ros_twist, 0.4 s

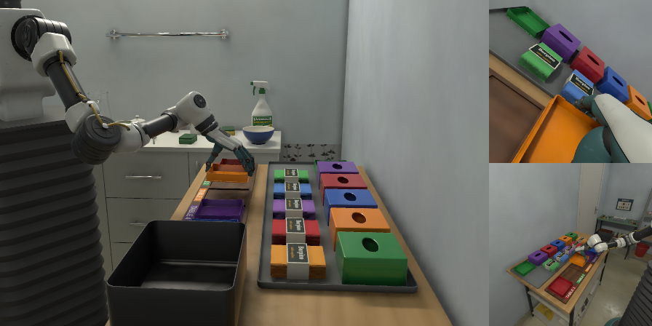R 388 -484 84, 0 0 -100, 64 -77 0, 96, tips 15 -20 118, 22 111 122, 4 109 123, -12 109 120, -28 102 103. Base. Camera -521 -1446 486, 68 68 -28, 70 -71 -1

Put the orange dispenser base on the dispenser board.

twist: {linear: {x: 0.000, y: 0.000, z: 0.000}, angular: {x: 0.00, y: 0.00, z: 0.00}}
gripper: {position: 0.096}
thumb: {thumb_x: 0.000, thumb_y: 0.000, thumb_z: 0.000}
index: {index_x: -0.002, index_y: 0.003, index_z: 0.000}
middle: {middle_x: 0.000, middle_y: 0.000, middle_z: 0.000}
ring: {ring_x: 0.000, ring_y: 0.000, ring_z: 0.000}
little: {little_x: 0.000, little_y: 0.000, little_z: 0.000}
cmd_vel: {linear: {x: -0.075, y: -0.010}, angular: {z: 0.000}}
